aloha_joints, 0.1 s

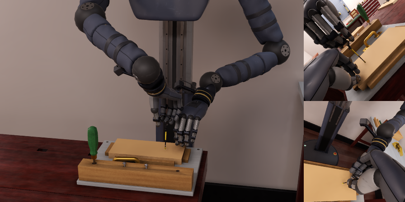R joints 66 -3 -90 45 108 -92 -112, 461 45 115, -6 -3 -100, -93 36 5, 13, tips 15 32 124, 21 61 125, 4 58 126, -12 59 122, -28 62 110. L joints -6 30 -41 109 -22 -33 48, 432 100 37, 36 -13 -92, -87 32 -38, 1, tips 15 -39 124, 21 -55 126, 4 -55 125, -12 -56 122, -28 -58 109. Torso joints 915. Base. Camera 1688 273 652, -91 -19 -36, -20 98 -1
[-0.108, 0.530, -0.708, 1.894, -0.385, -0.575, 0.846, 0.01, 0.015, -0.039, 0.124, 0.021, -0.055, 0.126, 0.004, -0.055, 0.125, -0.012, -0.056, 0.122, -0.028, -0.058, 0.109, 1.159, -0.049, -1.564, 0.782, 1.887, -1.604, -1.963, 0.13, 0.015, 0.032, 0.124, 0.021, 0.061, 0.125, 0.004, 0.058, 0.126, -0.012, 0.059, 0.122, -0.028, 0.062, 0.110, 0.915, 0.000, 0.000, 0.000]

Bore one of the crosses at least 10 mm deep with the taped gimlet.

[-0.109, 0.527, -0.710, 1.875, -0.387, -0.568, 0.847, 0.19, 0.015, -0.022, 0.127, 0.021, -0.055, 0.126, 0.004, -0.055, 0.125, -0.012, -0.056, 0.122, -0.028, -0.058, 0.109, 1.158, -0.041, -1.558, 0.791, 1.889, -1.594, -1.942, 0.05, 0.015, 0.036, 0.124, 0.021, 0.056, 0.125, 0.004, 0.053, 0.125, -0.013, 0.053, 0.122, -0.028, 0.056, 0.109, 0.914, 0.000, 0.000, 0.000]
